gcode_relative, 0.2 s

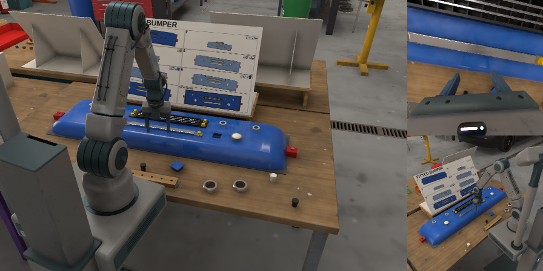R 485 87 106, 1 1 -100, 41 -91 0, 72. Base. Camera -504 -559 890, 75 33 -57, 41 -91 0

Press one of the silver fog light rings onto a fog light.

G91 G1 X-18.8 Y-42.6 Z-5.1
